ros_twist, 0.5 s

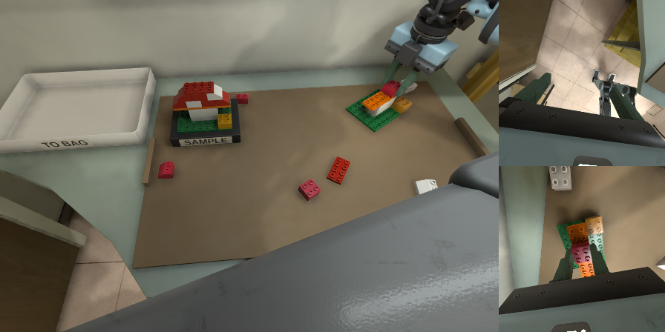R 506 -504 79, 1 0 -100, -97 -26 -1, 30. L 333 373 136, 0 0 -100, 0 -100 0, 110. Base. Head -20 58. Camera 194 -24 453, 50 -18 -85, -34 -94 0

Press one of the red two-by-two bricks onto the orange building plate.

right_twist: {linear: {x: 0.000, y: 0.001, z: -0.005}, angular: {x: 0.00, y: 0.00, z: 0.00}}
right_gripper: {position: 0.000}
left_twist: {linear: {x: 0.000, y: 0.000, z: 0.000}, angular: {x: 0.00, y: 0.00, z: 0.00}}
left_gripper: {position: 0.110}
cmd_vel: {linear: {x: 0.000, y: 0.000}, angular: {z: 0.000}}
head: {pan: 0.00, tilt: 0.00}
